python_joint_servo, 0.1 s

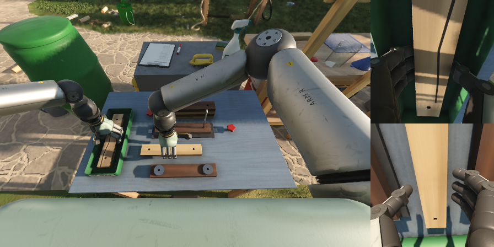R joints 98 -4 -116 101 -62 3 13, 398 73 49, 0 0 -100, -100 -1 0, 64, tips 0 -42 145, 23 40 147, 0 40 147, -23 40 147. L joints 99 62 -124 107 -64 -4 45, 459 377 33, 1 0 -100, -3 100 0, 50, tips 0 35 144, 23 -32 146, 0 -32 146, -23 -32 146. Torso joints 763. Base. Head 0 56. Camera 127 3 657, 56 0 -83, 0 -100 0
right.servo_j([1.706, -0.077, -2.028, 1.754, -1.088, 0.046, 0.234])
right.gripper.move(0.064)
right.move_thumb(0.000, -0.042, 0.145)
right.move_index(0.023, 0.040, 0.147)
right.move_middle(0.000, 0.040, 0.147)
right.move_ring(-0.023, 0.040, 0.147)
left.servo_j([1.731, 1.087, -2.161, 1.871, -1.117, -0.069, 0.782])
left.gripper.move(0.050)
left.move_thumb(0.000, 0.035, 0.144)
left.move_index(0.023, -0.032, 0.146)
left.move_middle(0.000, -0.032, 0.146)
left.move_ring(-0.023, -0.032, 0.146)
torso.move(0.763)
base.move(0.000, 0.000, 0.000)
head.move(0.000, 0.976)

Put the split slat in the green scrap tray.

right.servo_j([1.705, -0.078, -2.029, 1.753, -1.088, 0.047, 0.234])
right.move_thumb(0.000, -0.041, 0.145)
right.move_index(0.023, 0.041, 0.147)
right.move_middle(0.000, 0.041, 0.147)
right.move_ring(-0.023, 0.041, 0.147)
left.servo_j([1.709, 1.082, -2.164, 1.859, -1.095, -0.079, 0.774])
left.gripper.move(0.037)
left.move_thumb(0.000, 0.036, 0.144)
left.move_index(0.023, -0.033, 0.146)
left.move_middle(0.000, -0.033, 0.146)
left.move_ring(-0.023, -0.033, 0.146)
